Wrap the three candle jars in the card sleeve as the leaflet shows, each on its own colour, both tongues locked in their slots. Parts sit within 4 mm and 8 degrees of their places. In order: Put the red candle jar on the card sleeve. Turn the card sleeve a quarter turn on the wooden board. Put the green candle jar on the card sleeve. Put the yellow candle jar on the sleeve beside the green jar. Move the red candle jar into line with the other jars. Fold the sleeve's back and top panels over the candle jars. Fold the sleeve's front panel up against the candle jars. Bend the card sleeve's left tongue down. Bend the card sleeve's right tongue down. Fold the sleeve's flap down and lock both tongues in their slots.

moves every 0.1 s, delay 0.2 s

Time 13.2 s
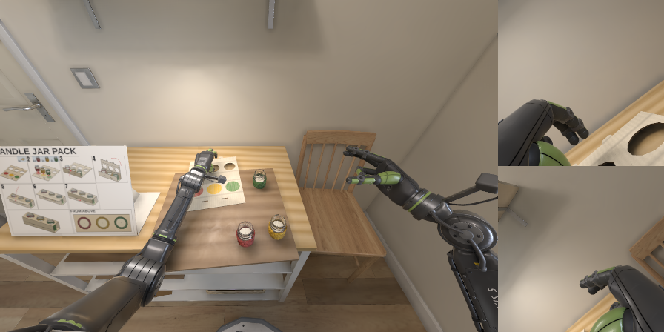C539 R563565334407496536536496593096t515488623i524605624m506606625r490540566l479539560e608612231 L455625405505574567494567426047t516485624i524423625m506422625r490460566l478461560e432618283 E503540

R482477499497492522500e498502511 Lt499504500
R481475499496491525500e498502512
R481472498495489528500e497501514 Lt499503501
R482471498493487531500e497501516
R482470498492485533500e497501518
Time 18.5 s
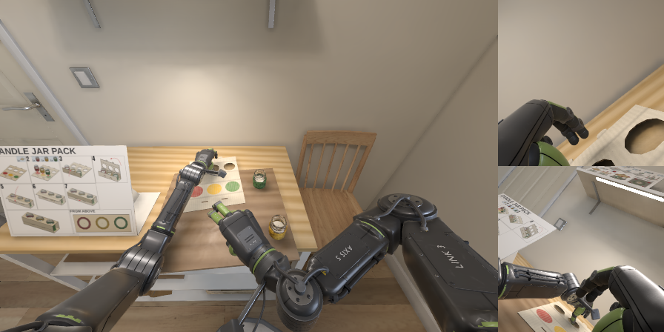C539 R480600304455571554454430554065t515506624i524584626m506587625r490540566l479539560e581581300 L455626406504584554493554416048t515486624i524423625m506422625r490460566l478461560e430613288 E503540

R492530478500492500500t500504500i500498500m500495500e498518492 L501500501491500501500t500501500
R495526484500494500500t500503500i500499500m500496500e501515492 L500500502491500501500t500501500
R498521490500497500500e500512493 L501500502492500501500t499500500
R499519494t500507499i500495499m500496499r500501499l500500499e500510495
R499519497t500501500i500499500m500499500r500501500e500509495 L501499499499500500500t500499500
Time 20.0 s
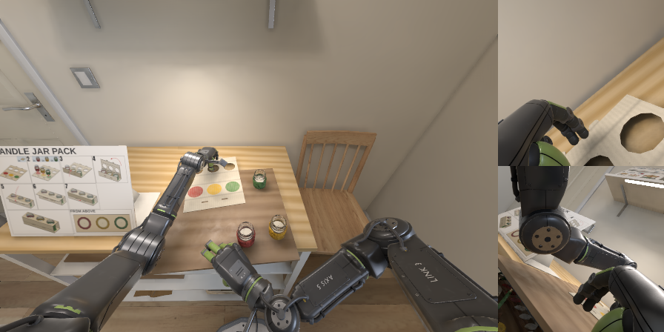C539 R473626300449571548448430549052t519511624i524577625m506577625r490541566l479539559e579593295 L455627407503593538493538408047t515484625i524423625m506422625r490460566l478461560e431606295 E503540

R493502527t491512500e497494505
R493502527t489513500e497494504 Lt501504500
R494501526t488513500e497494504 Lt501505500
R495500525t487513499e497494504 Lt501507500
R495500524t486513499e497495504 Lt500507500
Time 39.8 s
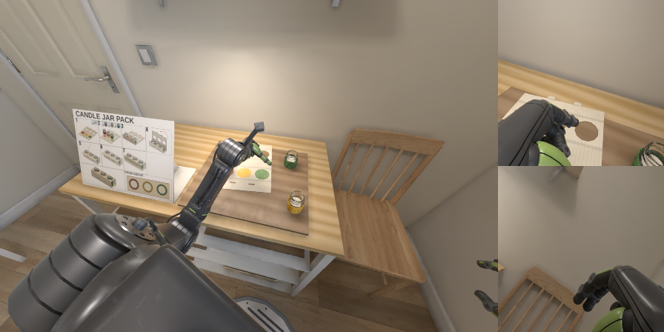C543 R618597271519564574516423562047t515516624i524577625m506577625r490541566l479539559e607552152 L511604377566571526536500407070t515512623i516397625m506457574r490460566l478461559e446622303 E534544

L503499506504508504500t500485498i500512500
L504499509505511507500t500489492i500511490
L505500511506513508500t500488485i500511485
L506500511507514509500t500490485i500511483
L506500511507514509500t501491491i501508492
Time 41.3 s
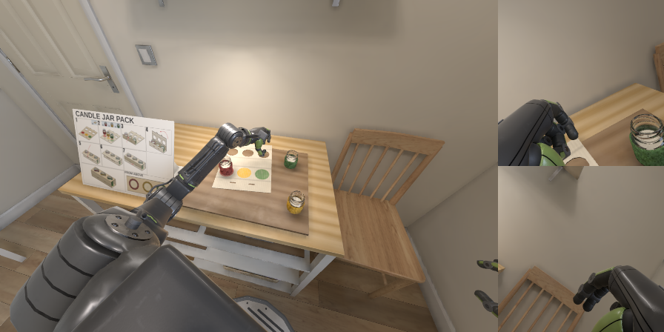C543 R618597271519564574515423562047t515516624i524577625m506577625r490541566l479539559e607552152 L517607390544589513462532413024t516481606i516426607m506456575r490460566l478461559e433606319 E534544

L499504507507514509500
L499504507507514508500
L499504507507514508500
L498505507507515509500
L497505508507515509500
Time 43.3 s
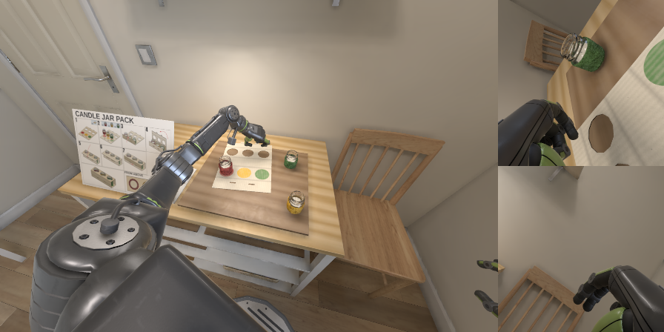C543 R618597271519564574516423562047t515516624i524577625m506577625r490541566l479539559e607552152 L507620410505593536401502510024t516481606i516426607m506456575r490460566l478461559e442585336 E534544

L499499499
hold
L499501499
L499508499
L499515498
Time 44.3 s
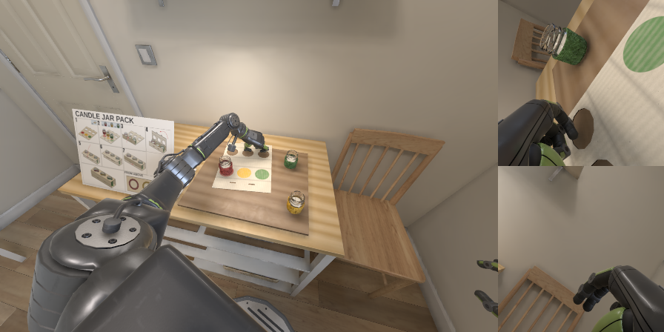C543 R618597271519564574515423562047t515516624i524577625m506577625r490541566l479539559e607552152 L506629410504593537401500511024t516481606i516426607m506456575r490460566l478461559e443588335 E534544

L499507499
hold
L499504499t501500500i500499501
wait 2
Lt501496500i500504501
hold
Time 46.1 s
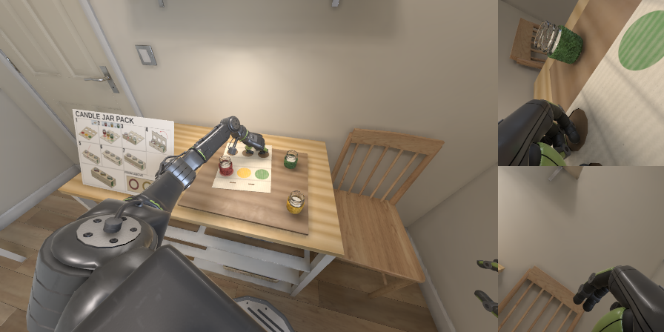C543 R618597271519564574516423562047t515516624i524577625m506577625r490541566l479539559e607552152 L507631410505593537401501511014t517473606i517431607m506456575r490460566l478461559e443589334 E534544

Lm500500497r500500497
Lt501495499i501505499m500500497r500500497l501499497
Lm500500497r500500497
Lm500500497r500500497
L498503499t501496499i501505499m500500497r500500497l500500498
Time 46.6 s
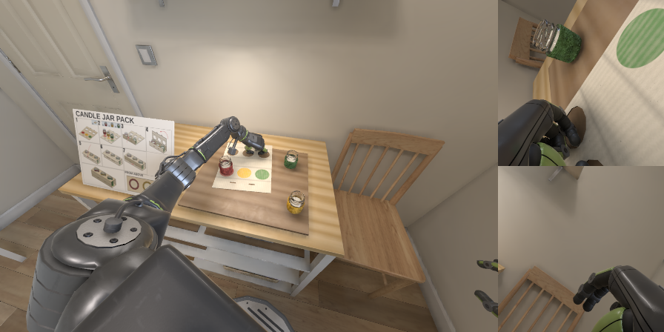C543 R618597271519564574515423562047t515516624i524577625m506577625r490541566l479539559e607552152 L506632410505593537401500511008t517469605i518436606m506456570r490460562l479461555e443589334 E534544

L496503498500496500500t501495499i501506499m500500497l500500498
L495504496500492500500m500500497r500499497l500500498
L493504494499489501500
L491504493499487501500t502495498i501507499m500499497l500499499
L490504492500485501500
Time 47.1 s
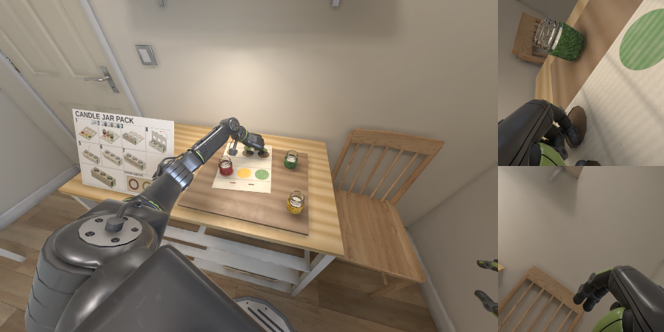C543 R618597271519564574516423562047t515516624i524577625m506577625r490541566l479539559e607552152 L505632409502593538400501503007t516469606i518436606m506456565r490460558l479460552e439591333 E534544

L490504491500484501500r499499499
L490505489499484500500
L490505488499483500500t504494497l500499499
L489505487499483501500
L489505486499483501500r500499499
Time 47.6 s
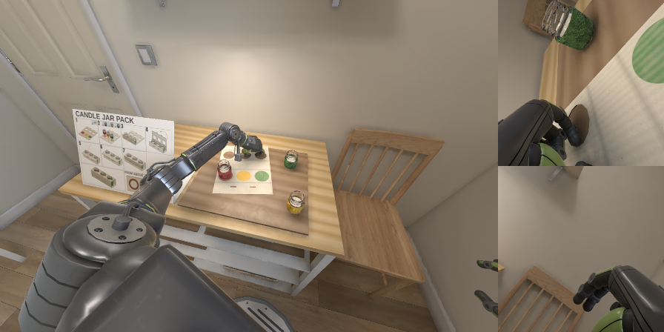C543 R618597271519564574516423562047t515516624i524577625m506577625r490541566l479539559e607552152 L502632406492593537402501478008t515469606i518437607m506455563r490458557l479459552e432593329 E534544

L487505484499483501500
L485505481500483501500
L484505479500483500500
L483505478499483500500
L481506477499483501500
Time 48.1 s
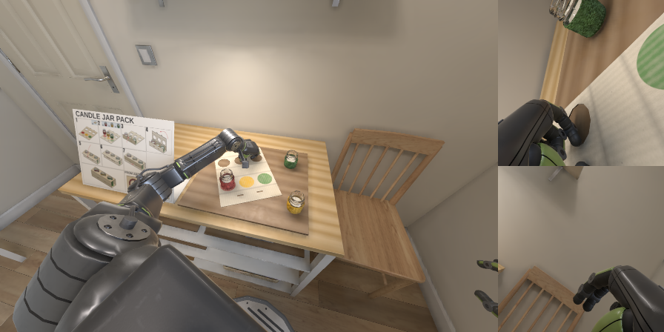C543 R618597271519564574516423562047t515516624i524577625m506577625r490541566l479539559e607552152 L495632397481593532416501447008t515469606i518437607m506455563r490458556l478458551e424596323 E534544

L480506475499483501500
L478506474499483501500
L477506474499482501500e485501489
L478506475498483501500
L478506475498483501500
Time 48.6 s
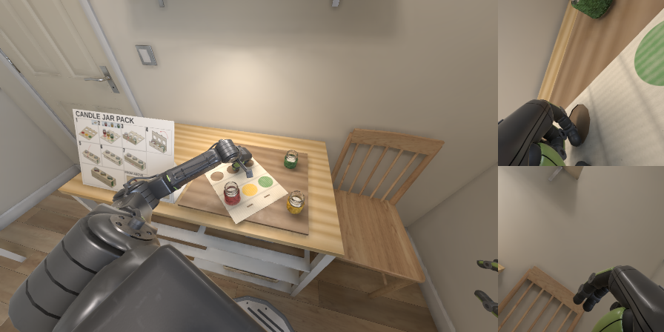C543 R618597271519564574516423562047t515516624i524577625m506577625r490541566l479539559e607552152 L486632386473593526433502425008t515469606i518436607m506455563r490458556l478458551e417598318 E534544

L478507475499482501500
L479507476499483501500
L480507476498483501500
L481507477498483501500
L483507479498484501500
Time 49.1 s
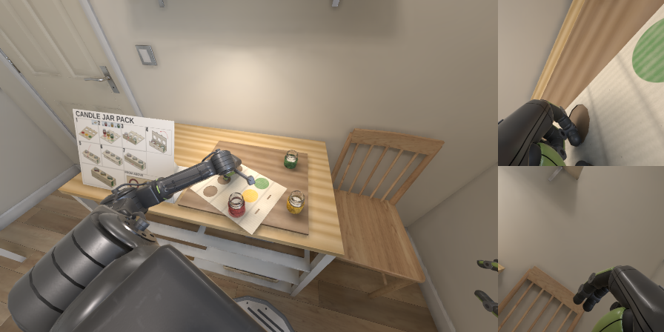C543 R618597271519564574516423562047t515516624i524577625m506577625r490541566l479539559e607553152 L474632372466593515462502407008t516469606i518436607m506455563r490458556l478458551e411599312 E534544

L486507482498486501500
L489507486499489501500
L492507489499492501500
hold
hold
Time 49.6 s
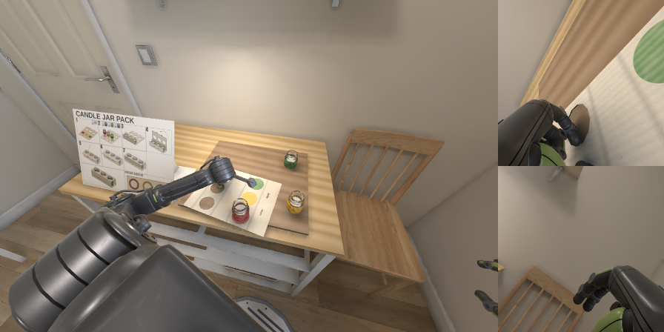C543 R618597271519564574516423562047t515516624i524577625m506577625r490541566l479539559e607552152 L468632363464593507486502401008t516469606i518436606m506455563r490458556l478458551e411602310 E534544

L497507497
hold
L497506498498498501500
L496504498498496501500
L495503498499494500500
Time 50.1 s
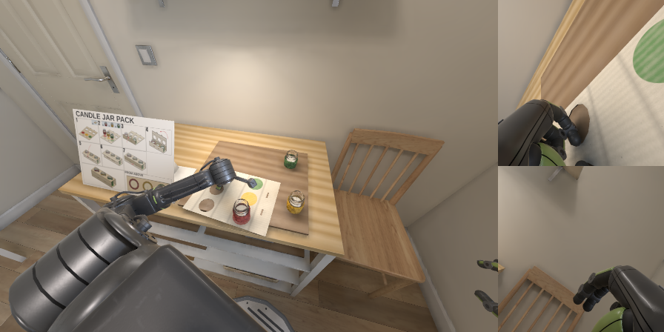C543 R618597271519564574516423562047t515516624i524577625m506577625r490541566l479539559e607552152 L467632362463593506488501401008t516469606i518436606m506455563r490458556l478458551e411602310 E534544

L495503498499493500500
L495503499499493500500t505493497i500506499r500499500
hold
L498503500
hold
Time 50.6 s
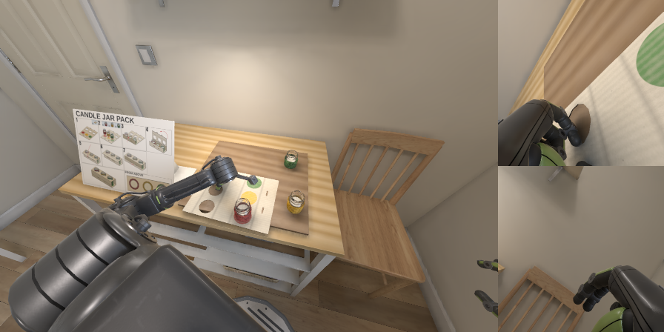C543 R618597271519564574515423562047t515516624i524577625m506577625r490541566l479539559e607552152 L466631361463593501497500400008t516469606i518437606m506455563r490457556l478458551e413603310 E534544

hold
L500500501500500500500
hold
hold
hold
L500500500500500500500
hold
hold
hold
L500500500500500500500
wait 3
Lt503493496
Lt501496498i500502499
Lt500501500i500499500
Lt500503500i500498500
Lt500505500i500495500
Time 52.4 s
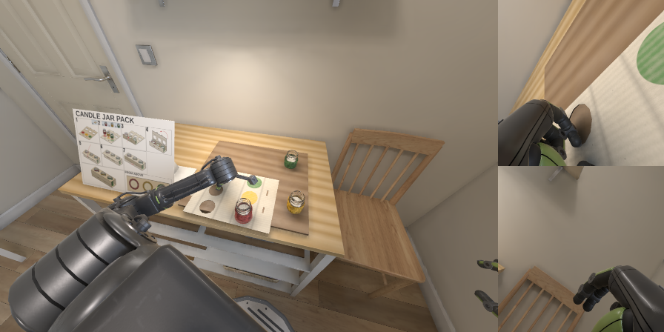C543 R618597271519564574515423562047t515516624i524577625m506577625r490541566l479539559e607552152 L466631361463593502496500400008t517470607i518437607m506455563r490457556l478458551e413603310 E534544

Lt499508500i499492500m500501503r500502502l500501502
Lt499508501m500501507r500503504l500501503
Lt499505500i499496501m500501509r500502507l501502506
Lt500501500l500501504
L499496500500499500500m500500505r500500504
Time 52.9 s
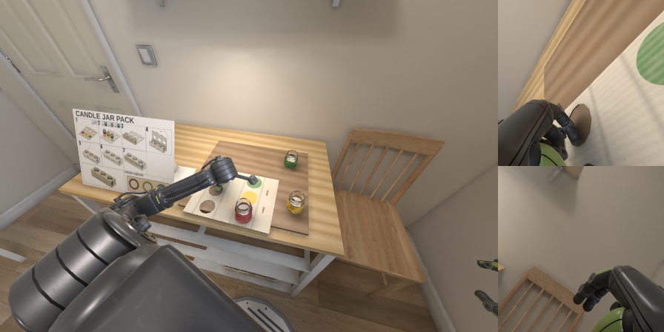C543 R618597271519564574515423562047t515516624i524577625m506577625r490541566l479539559e607552152 L466631361463593502497500400021t516479607i517429607m506457569r490460560l478460554e413603310 E534544

L499491500499498501500r500500502l500500502
L499483500r500500502
L500476500r500500502
L500475500r500500502l500500502
L500480500e500489510
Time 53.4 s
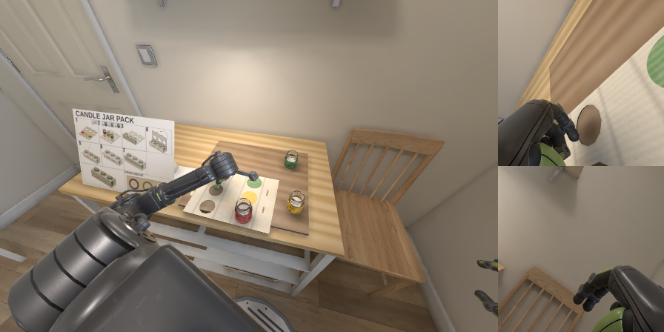C543 R618597271519564574515423562047t515516624i524577625m506577625r490541566l479539559e607552152 L466624361463593500498500400021t517478607i517429608m506457574r490460565l478460558e415602312 E534544

L499487500500500500500e497488509
Ll501501501e497493504
hold
hold
hold
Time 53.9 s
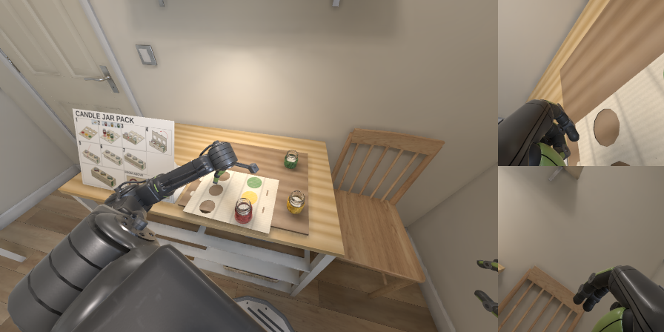C543 R618597271519564574515423562047t515516624i524577625m506577625r490541566l479539559e607552152 L466619361462593500498500400021t517478607i517429608m506457574r490460566l479461560e414598316 E534544

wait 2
Lt501502505i500495507m500500506
Lt501511513i501484515m499493525
Lt502524517i504473516m499468545
Lt501530512i505473509m500443544
Lt499522504i503484502m502443526
Lt497511500i504495500m501464507
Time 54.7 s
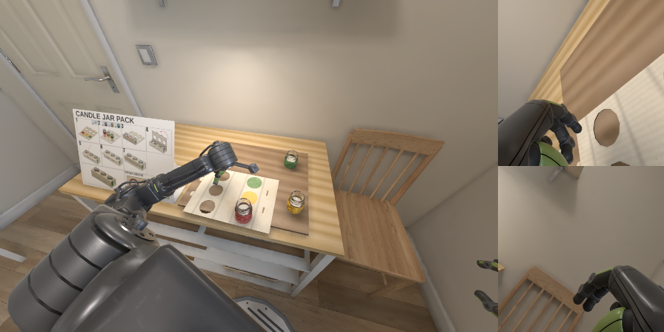C543 R618597271519564574515423562047t515516624i524577625m506577625r490541566l479539559e607552152 L466619361462593500498500400055t518494622i519405624m506443610r490460566l479461560e414598316 E534544

Lt497505499i503498500m500486500
hold
L502499501500500499500t499490501i501507501m500507500
L509498503501499496500t500488501i500512500m500512499
L517497505502497492500t500493501i500510500
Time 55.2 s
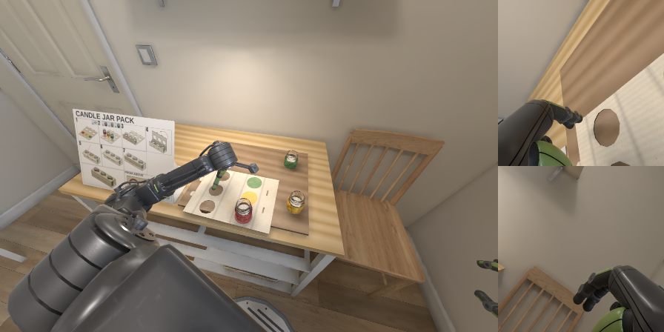C543 R618597271519564574515423562047t515516624i524577625m506577625r490541566l479539559e607552152 L466619361463593500498500400096t515510624i524398625m506395626r490460566l479461560e415598316 E534544

L526496506502496489500t500496500m500504500
L532494508503495486500t500498500m500502500
L535494510503494484500t500494500i500498500m500502500r500500499l500500499
L536495510503494484500t500499500i500501500m500501500r500501500l500499500
L535495510504495484500i500499500m500501500r500501500
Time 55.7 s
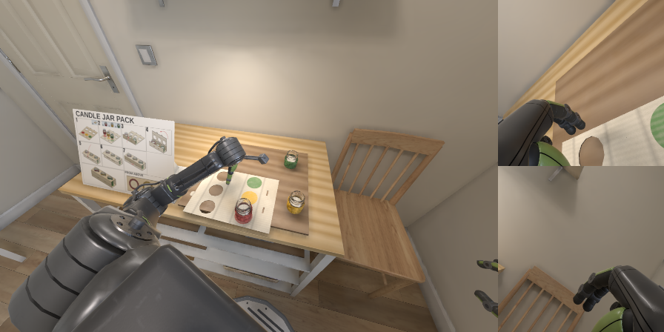C543 R618597271519564574515423562047t515516624i524577625m506577625r490541566l479539559e607552152 L482617365484599502507504400077t515499624i524407625m506406625r490460566l479461560e427604318 E534544

L535495510504495484500t500501500i500501500r500500501
L535495510503494483500r500499500
L534495510503494483500
L533496511504495484500l500501500
L532495511504495484500
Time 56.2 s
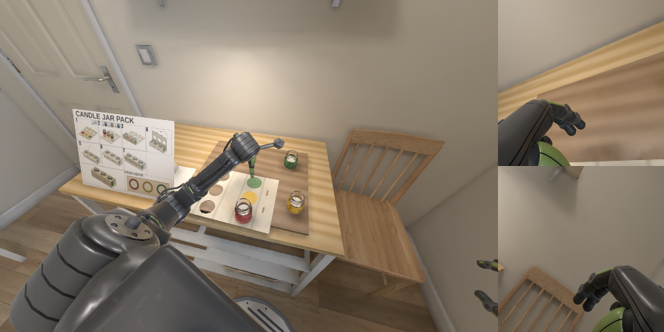C543 R618597271519564574516423562047t515516624i524577625m506577625r490541566l479539559e607552152 L503614371515599508520505402077t515499625i524408625m506407625r490460566l479460560e442610318 E534544

L532496511503494484500e520506497
L531496511504494484500
L530496511504495483500
L528496510503495483500
L526496510503494484500
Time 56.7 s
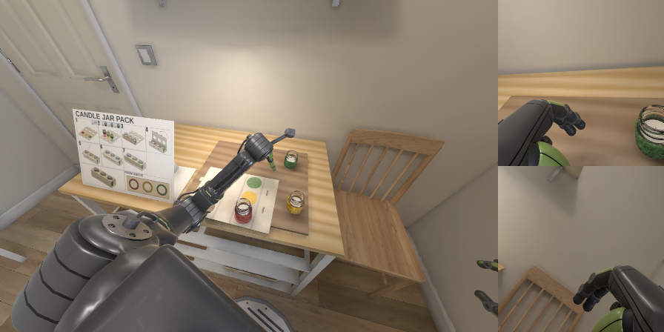C543 R618597271519564574516423562047t515516624i524577625m506577625r490541566l479539559e607552152 L520612377540590517531505405077t515499625i524408626m506407625r490459566l479461560e451613317 E534544

L524496510504495486500
L519497508503496489500
L513498505502497492500
L506499502501499495500
hold
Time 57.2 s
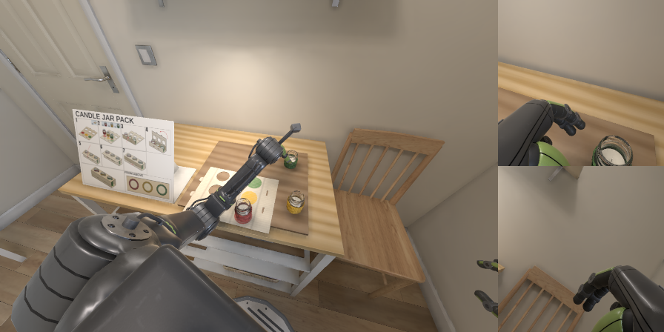C543 R618597271519564574516423562047t515516624i524577625m506577625r490541566l479539559e607552152 L534610383559576526540500408077t515499625i524408626m506407625r490459566l479461560e461616313 E534544

hold
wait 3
L498499501
hold
hold
L500501500
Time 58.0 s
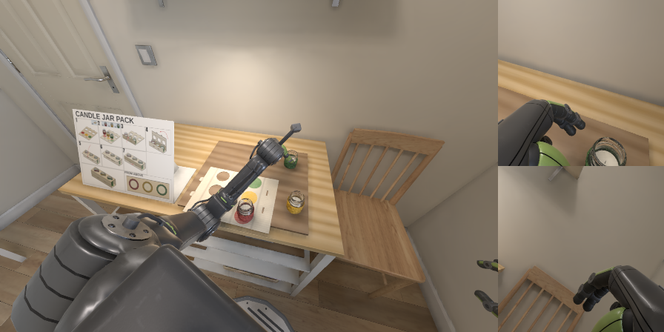C543 R618597271519564574516423562047t515516624i524577625m506577625r490541566l479539559e607552152 L535610383561574527540500408077t515499625i524408626m506407625r490459566l479461560e462617312 E534544

L505507502
L510514505
L512517507
L513518507e506500500
L513518506
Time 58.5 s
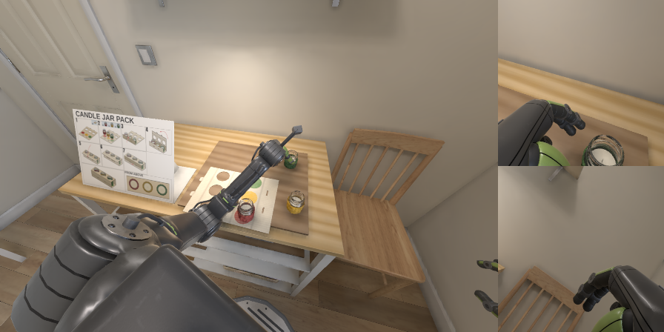C543 R618597271519564574516423562047t515516624i524577625m506577625r490541566l479539559e607552152 L537613385561575527540500408077t515499625i524408626m506407625r490459566l479461560e463617311 E534544

L511515506
L506512503
L501502502
hold
Lt500495500i500505500m500506500
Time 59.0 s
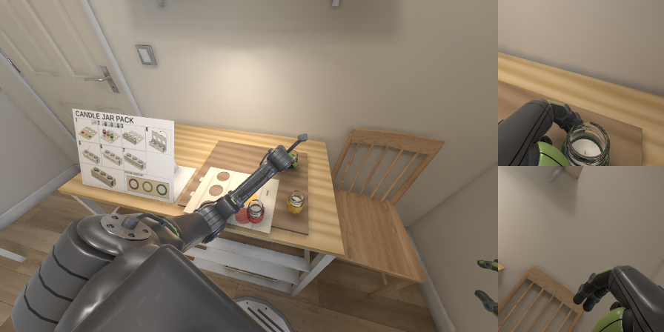C543 R618597271519564574516423562047t515516624i524577625m506577625r490541566l479539559e607552152 L544621388561574527540500408077t515499625i524408626m506407625r490459566l479461560e467617311 E534544

Lt500489500i500511500m500512500
Lt500489500i500511500m500512500
Lt500489500i500511500m500512500
Lt500490500i500511500m500510500
Lt500501500i500505500m500499500
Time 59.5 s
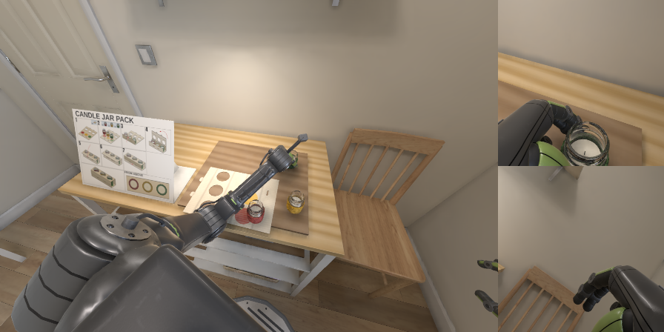C543 R618597271519564574516423562047t515516624i524577625m506577625r490541566l479539559e607552152 L544622388561574527540500408056t515489625i524418626m506418625r490459566l479461560e467617311 E534544

Lt500496499i500501499m500501499
Lt500487498i499503499m500505498r500500497l501499498
Lt501478497i499508499m500510498
Lt501479497i499510499m500510498r500500497l501500497
Lt502478497i499512499m500513498r500500497l501500497
Li499512498m500513497r500500497
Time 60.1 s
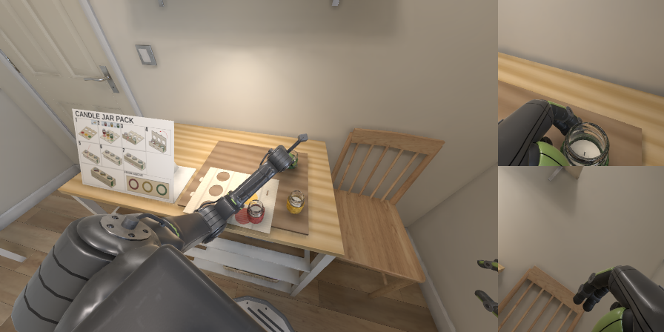C543 R618597271519564574516423562047t515516624i524577625m506577625r490541566l479539559e607552152 L544622388561574527540500408050t515486624i524422625m506421625r490459563l479461558e467617311 E534544

Lr500500497l500500498
Lt502477496r500500497l500500498
hold
L498498500r500499497l500499498
L496490498
L491483495500498500500
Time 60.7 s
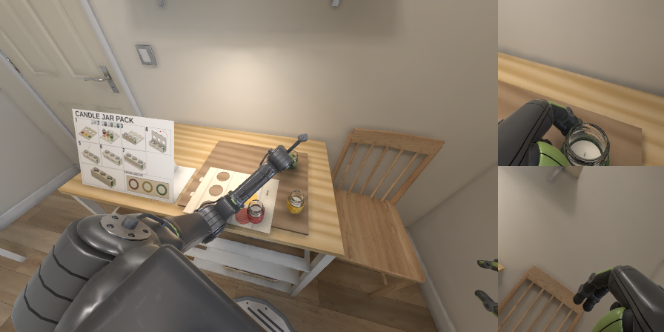C543 R618597271519564574516423562047t515516624i524577625m506577625r490541566l479539559e607552152 L544622388561574527540500408050t515487624i524423625m506422625r490460559l479461554e467617311 E534544

L480484487500493500500r499499498l500499498
L468491479500487500500
L460496473500485500500e483514481
L456498470500484500500e480514479
L455499469500483500500e482514478
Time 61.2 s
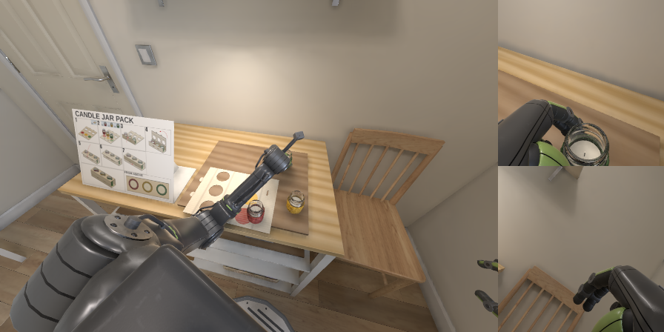C543 R618597271519564574516423562047t515516624i524577625m506577625r490541566l479539559e607552152 L533616381557575535552500415050t515487624i524423625m506422625r490458556l478459551e465619308 E534544

L456500470500483500500e484513478
L458500472500483500500e486510479
L462501475500484500500e488508480
L472504482500490500500e489506484
L483507489499495500500e490504488
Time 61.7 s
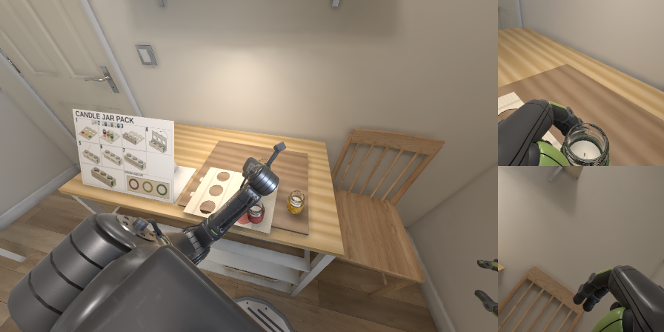C543 R618597271519564574515423562047t515516624i524577625m506577625r490541566l479539559e607552152 L507616364542574552578500437050t515487624i524423625m506422625r490458556l478459551e454627294 E534544

L491505495e494502494
hold
hold
hold
hold
hold
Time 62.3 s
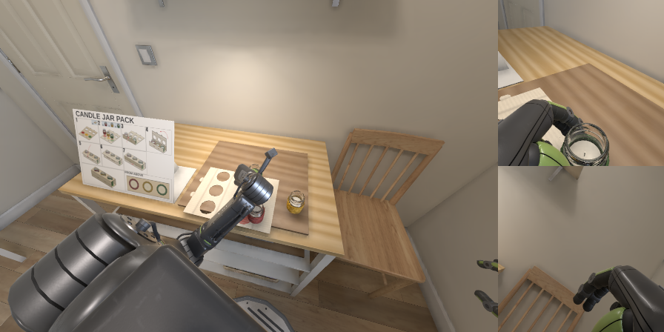C543 R618597271519564574516423562047t515516624i524577625m506577625r490541566l479539559e607552152 L503618361540575553580500441050t515487624i524423625m506422625r490458556l478459551e451628291 E534544

L500500501
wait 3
L498503501
L497507502
L497508502
L498506501
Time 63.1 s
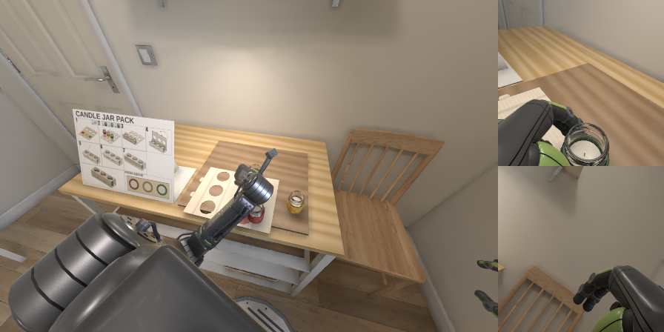C543 R618597271519564574516423562047t515516624i524577625m506577625r490541566l479539559e607552152 L503618361540575553580500440050t515487624i524423625m506422625r490458556l478459551e451628291 E534544

hold
L499501500
hold
hold
Lt501488499i499505500m500506499r500499500
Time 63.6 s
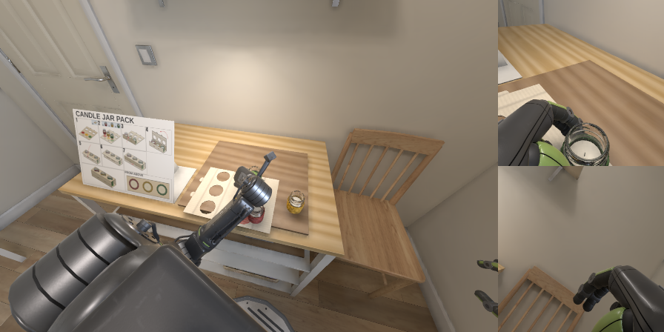C543 R618597271519564574516423562047t515516624i524577625m506577625r490541566l479539559e607552152 L502621362540575553580500441050t515487624i524423625m506422625r490458556l478459551e449629289 E534544

Lt499500500i499500500m500500501r500500499
Lt500502500i500498500m500498500r500501500
Lt500504500i500496500m500496500r500501500
Lt500509500i500489500m500489500r500501502l500501502
L499500501t500509500i500489500m500490500r500499504l500502505
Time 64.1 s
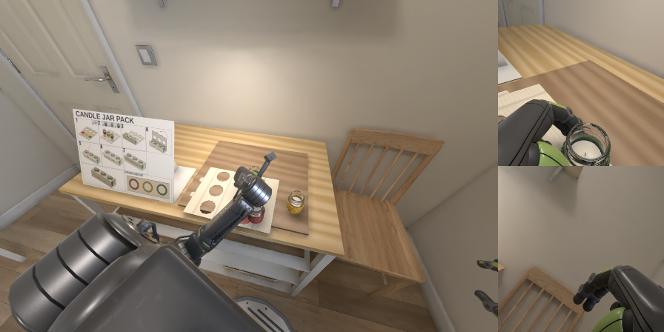C543 R618597271519564574516423562047t515516624i524577625m506577625r490541566l479539559e607552152 L502621362540575553580500441053t515489624i524421625m507421626r490458556l478459551e449629289 E534544

Lt500505500i500493500m500493500r500501505l500501504
hold
L498496498r500501506l501500502
L495489494
L491481490t500499500
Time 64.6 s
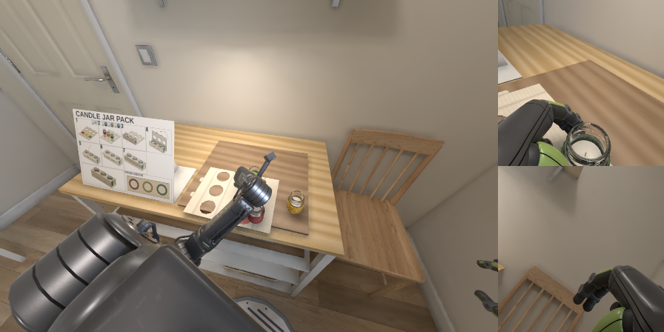C543 R618597271519564574516423562047t515516624i524577625m506577625r490541566l479539559e607552152 L502621362540575553580500441072t515497624i524410626m507410625r490460561l478460555e449629289 E534544

L488474487r500500502l500500502e510502495
L487470485
L488470486l500500502
L489472490e513497510
L492478494e520500501
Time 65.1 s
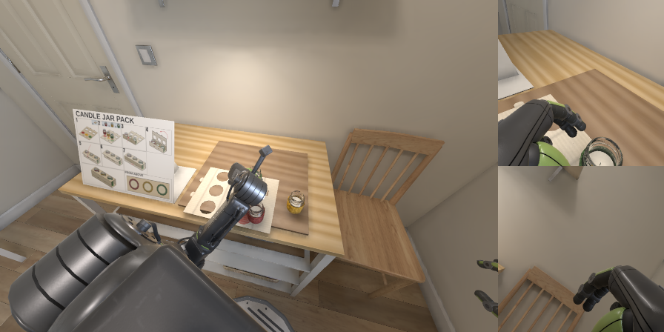C543 R618597271519564574516423562047t515516624i524577625m506577625r490541566l479539559e607553152 L497608355540575553580500440071t515496624i524410626m507410625r490460566l478461558e453629290 E534544

L495486497e520501495
L498494499e511501496
hold
hold
L499500501
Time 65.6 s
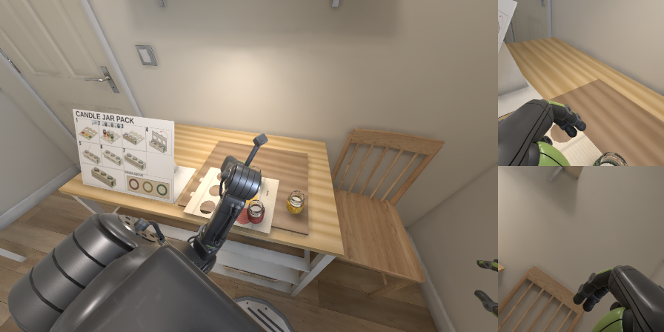C543 R618597271519564574516423562047t515516624i524577625m506577625r490541566l479539559e607552152 L494600352540575553580500440071t515496624i524410626m507410625r490460566l478461559e460628290 E534544

B497502503
B488507512
B476513525
B465519537
B456523546
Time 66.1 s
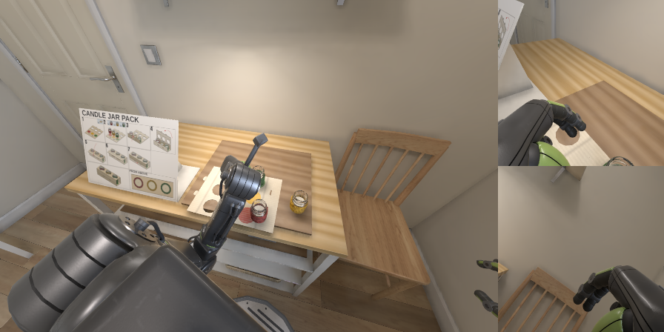C543 R617598271518565574516424563047t515516624i524577625m506577625r490541566l479539559e606552151 L493601352539575553580500441071t515496624i524410626m507410625r490460566l478461559e460628290 E534544

B449526552
B447527555
B448527555
B453525550
B460521542
